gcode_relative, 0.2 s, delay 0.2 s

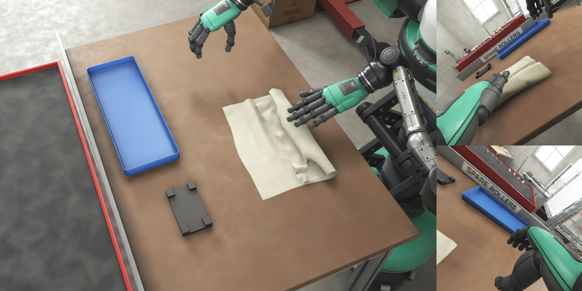R 596 -256 109, 12 0 -99, 99 0 12, 69, tips 15 5 124, 21 89 125, 4 89 125, -13 89 122, -27 89 109. L 395 -8 25, 21 -9 -97, -98 4 -21, 29, tips 56 -104 74, 27 -143 97, 4 -154 102, -18 -145 97, -40 -123 85. Base. Camera 943 646 948, -23 -57 -79, -93 37 0

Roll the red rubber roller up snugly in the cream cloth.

T1 G91 G1 X0.3 Y-0.2 Z0.6 A0.0 B0.0 C0.0 S69.4
T2 G91 G1 X1.7 Y0.7 Z-14.4 A0.0 B0.0 C0.0 S29.6
